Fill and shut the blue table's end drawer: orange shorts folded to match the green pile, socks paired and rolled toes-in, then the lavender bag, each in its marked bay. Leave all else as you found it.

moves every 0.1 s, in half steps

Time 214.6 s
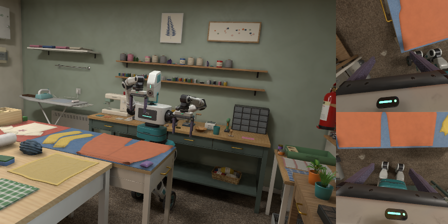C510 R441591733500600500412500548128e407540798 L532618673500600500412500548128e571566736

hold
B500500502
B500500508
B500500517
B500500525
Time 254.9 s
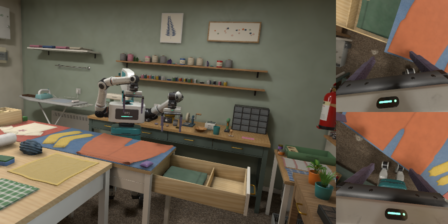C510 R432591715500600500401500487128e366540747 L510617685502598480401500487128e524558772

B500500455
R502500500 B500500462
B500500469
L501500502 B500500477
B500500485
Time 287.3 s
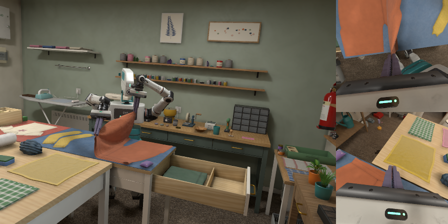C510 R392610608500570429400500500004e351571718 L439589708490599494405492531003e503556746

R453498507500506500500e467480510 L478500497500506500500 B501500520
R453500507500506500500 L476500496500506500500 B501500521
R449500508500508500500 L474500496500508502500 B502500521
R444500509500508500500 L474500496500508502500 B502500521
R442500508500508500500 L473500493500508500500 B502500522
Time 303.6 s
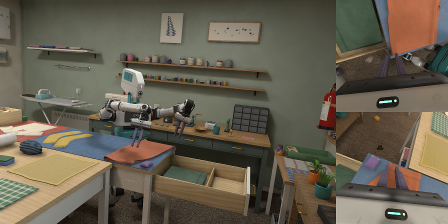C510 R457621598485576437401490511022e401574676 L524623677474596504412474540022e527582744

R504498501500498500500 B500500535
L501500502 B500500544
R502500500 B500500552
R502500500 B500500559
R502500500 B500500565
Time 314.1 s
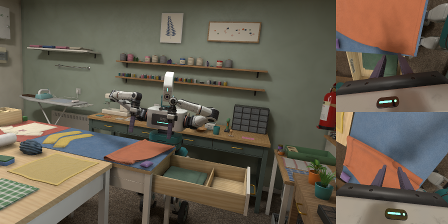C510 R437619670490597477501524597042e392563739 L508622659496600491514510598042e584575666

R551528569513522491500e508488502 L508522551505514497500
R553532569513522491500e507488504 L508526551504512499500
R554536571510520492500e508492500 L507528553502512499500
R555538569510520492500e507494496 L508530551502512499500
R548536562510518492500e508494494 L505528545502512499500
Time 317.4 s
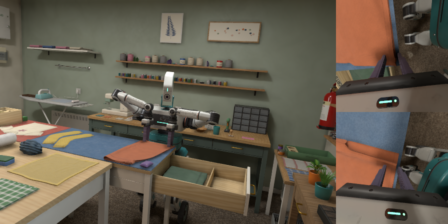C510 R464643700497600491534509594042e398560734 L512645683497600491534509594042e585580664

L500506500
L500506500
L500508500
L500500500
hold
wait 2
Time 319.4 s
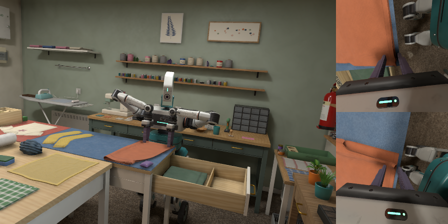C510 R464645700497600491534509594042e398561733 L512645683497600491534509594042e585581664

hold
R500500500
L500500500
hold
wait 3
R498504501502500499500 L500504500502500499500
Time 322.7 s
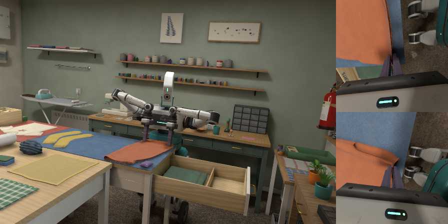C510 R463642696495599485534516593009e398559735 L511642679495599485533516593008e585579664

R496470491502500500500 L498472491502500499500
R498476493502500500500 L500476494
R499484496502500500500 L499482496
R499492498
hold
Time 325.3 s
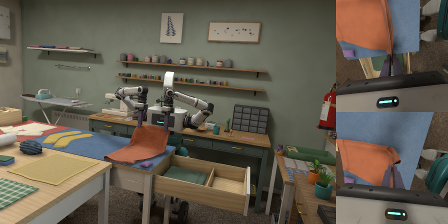C510 R453607670497600493534507594009e406556730 L501607652498600493534507594007e574564668

R486486459500500500500 L487488460500500498500e472498497
R486490459 L486490459e472498497
R486492459500502500500 L484492459500500500500e473492501
R486494457 L486492457e472486505
R484494457500500500500 L485492455500500500500e470490503
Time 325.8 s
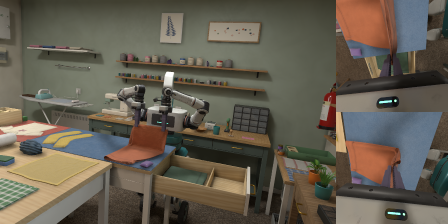C510 R450605659498600494535506594009e412558724 L498605642498600495534506594007e566563668

R484494457 L484494457e466498497
R484498457500500500500 L484498457e466504497
R486500457 L486500457e466506497
R484504457 L486504457e466508496
R484508457498500501500 L484510457498498501500e468510494
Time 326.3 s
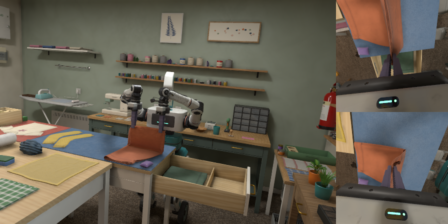C510 R445605646498600495534506594008e419561717 L493605629498600495534505594007e555564668

R486514457 L484516457e470512495
R486520457496500501500 L486518457496500501500
R486522459496500501500 L486520459
R485522461496500501500 L485522461496500501500
R486524464 L486524464
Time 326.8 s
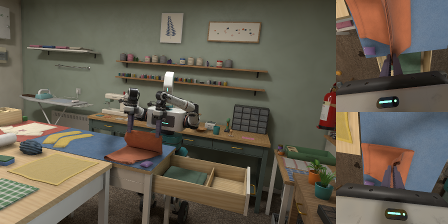C510 R441610635498600492534508594008e426567710 L489610617498600493534508594007e547568666

R488524466495500503500 L488526466496500501500
R490528467 L489528468496500501500
R489530468496500501500 L491530469496500501500
R489536470496500501500 L489534470495500503500
R490536473 L488536472
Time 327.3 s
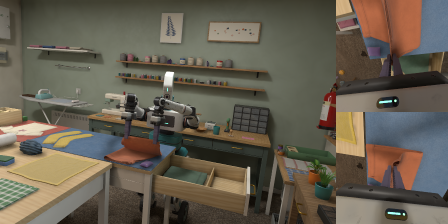C510 R437619626496599489534512593008e430573706 L485619609496599489534512593007e542573664

R493532478498500501500 L491534477496500501500
R494530482496500501500 L494530482
R495522486496500501500 L497522489498500501500
R496516491 L496516491
R499508496 L500508494
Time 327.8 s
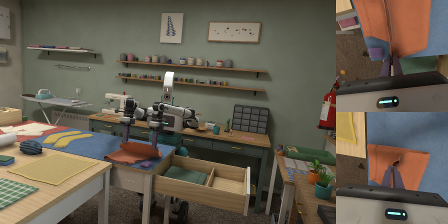C510 R436626622496599487534514593008e430577704 L484626605495599487534514593007e541577663

hold
hold
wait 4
R499506496 L499506498
R498512493 L497512495
R496520491 L496520491e496504501
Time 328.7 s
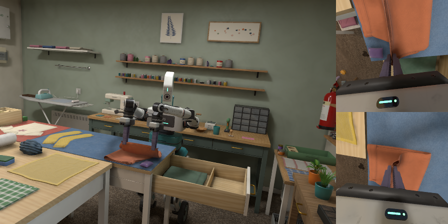C510 R436627621496599487534514593008e431578703 L484627604495599487534513593007e540578663

R495524486500500502500 L495524486498500501500
R496528484 L496528484
R496528484498500501500 L496530484
R493528486 L493528486498500500500
R493526486 L495526488
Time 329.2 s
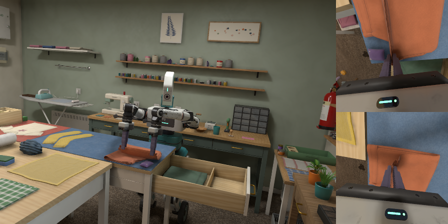C510 R435634618495599486534515593008e433583701 L483634601495599486534514593007e538582662

R497520489 L497522489
R498514491 L498516491
hold
hold
L500500500
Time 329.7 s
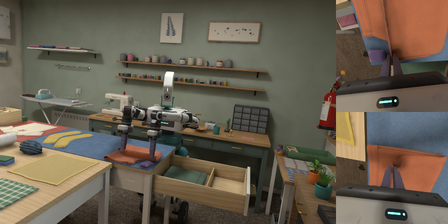C510 R434638616495599486534515593008e438587699 L482638599495599486534515593008e537584662

hold
R500500498500500500520 L500500498500500500520
R499500498e524512496 L498500493
Re543520494 L497500489
R500502500500500500500e536516495 L498500493
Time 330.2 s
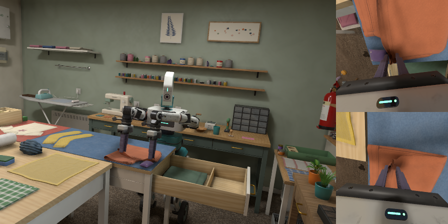C510 R433638616495599486534515593028e441588698 L481638597495599486534515593028e534585662

Re528512497
hold
hold
hold
hold
R498496493498500501500e484494504 L498496493498500501500
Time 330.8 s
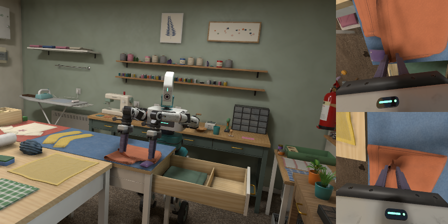C510 R434638615494599485533516593028e445590698 L481638597495599485534515593028e533585663

R495490486494500500500e472484505 L495490486493500502500
R494484484491500502500e479482503 L495484486491500504500
R494474482489500503500e493484502 L497476489490500506500
R498462493e505486503 L498464500493500502500
R500452508498500500532e494474507 L498452510498500501533
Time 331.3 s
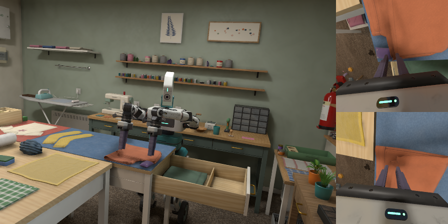C510 R432630613492597479533523592028e441586699 L480631595492597478533523592028e536582663

R501452519e457458514 L497452520500500500500
R499462527502500500500e441456522 L499460527
R502472533504500499500 L500472533504500499500
R505482538507500498500 L503480538507500498500
R504486542507498496500 L501484544509500498500
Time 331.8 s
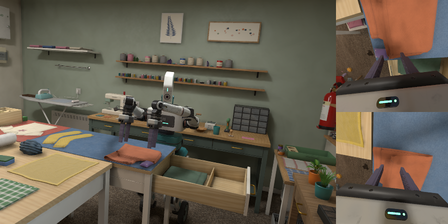C510 R433622621493598482533519592060e429575705 L480622604493598481533520592060e539576664

R504488549507500496500 L504486549509500498500e522480503
R505490555507500498500 L505490555507500498500e527478501
R506492559507500498500 L506492559507500498500e531482500
R507494555507500498500 L504494557507500498500
R506498549507500498500 L504496549507500498500
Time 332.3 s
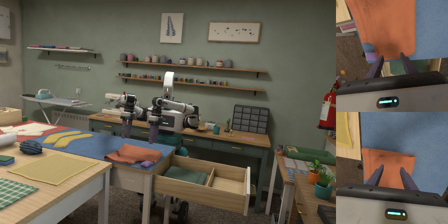C510 R435620636495599487534513593060e415568714 L482620619495599487533514593061e547571664

R505498538507500498500 L505500538
R503500528 L503500528504500499500
R502500515 L502500515
hold
hold
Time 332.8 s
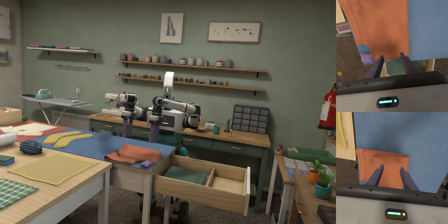C510 R435619641496599490534511593060e411567717 L482620624496599490533511594061e550570664

hold
R502504509500500500494 L502504509500500500493
R503510519 L503508519
R507512529 L507512529498500500500
R510518533498500500500 L510518535498500501500e533494500
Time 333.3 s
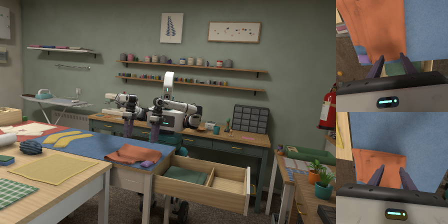C510 R437622646496599489534511593054e408567719 L483622629496599488533512593053e554570664

R511526538498498501500 L511524540e535494501
R509530539498500501500 L511530540498500500500
R506534533498500500500e476498523 L508534533498500500500
R504538526498500500500 L506536524498500501500
R504540517 L504540516
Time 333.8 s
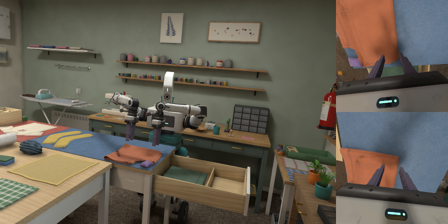C510 R439631655495599486533514593054e400566726 L486631638495599486533515593054e562570664

R501542511500500500500 L501542511
R501540504 L500542506
R500538502 L501538504
R500530502 L502530500
R500522502 L500522500
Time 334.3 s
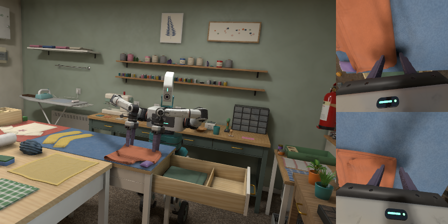C510 R439641656495599486533514593054e397570726 L486641639495599486533515593054e563575661

R500512500
L500502500
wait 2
L500502500
L500504500
L500506500
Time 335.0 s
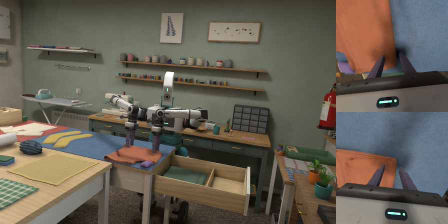C510 R439642656495599486534514593054e397571725 L486642639495599486533515593054e563576661

L500506500
L500506500
L500506500e500496502
L500506500
L500506500
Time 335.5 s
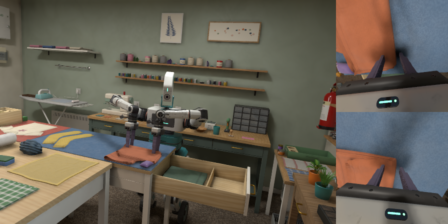C510 R439642656495599486534514593054e397571725 L486644639495599486533515593053e563576661

L500506500
R500500500 L500506500
L500508500
L500510500
L500500500
hold
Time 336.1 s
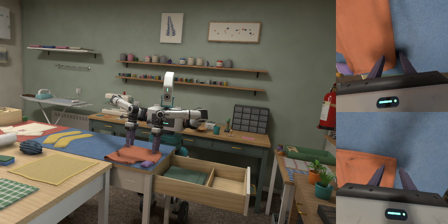C510 R439642656495599486533514593054e397571725 L486644639495599486533515593054e563576661

hold
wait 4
R500502500
R500504500 L500502498
R500506500
R500506500
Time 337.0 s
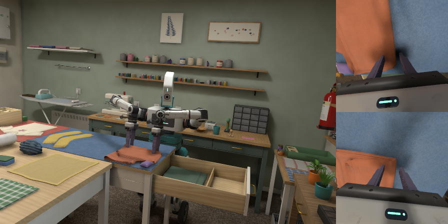C510 R439643656495599486533514593054e397571725 L486644639495599486533515593053e564576661

R500506500
R500506500
R500506500
R500506500
R500508498
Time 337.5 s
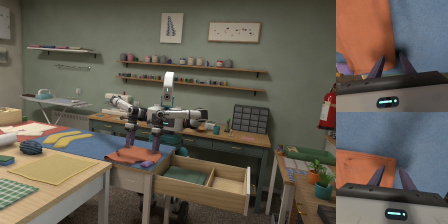C510 R439644656495599486534514593055e397572725 L486644639495599486533515593053e564576661

R500508498
R500506500
R500500500
hold
L500500500
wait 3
R500504498 L500504500
R499504498500500500492 L500506500500500500492
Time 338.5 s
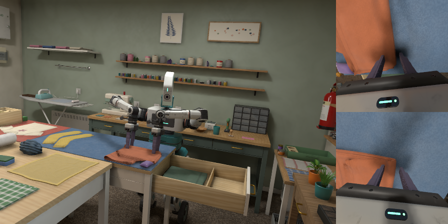C510 R439644656495599486534515593055e397572725 L486644639495599486533515593053e564576661

R497504495498500501500 L499506498498502500500
R496504493498500501483 L498504493498502500483
R497504489496500501500 L497504489496500501500
R498502493496500501490 L496504491495500503488
R496502493495500503500 L498502493495500503500
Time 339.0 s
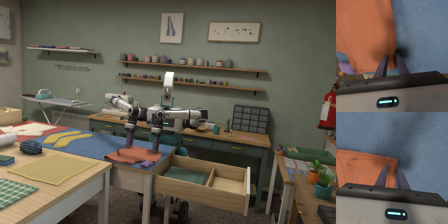C510 R438644654494598483533518592029e396572725 L485644637494598483534518592029e564576661

R496504491495500503490 L498504493493500502490
R496502491493500502500 L498502491493500502500
R496504493493500502490 L498504491493500502490
R496504493493500502490 L498504493494500500490
R497506495495500503492 L499506496496500501493
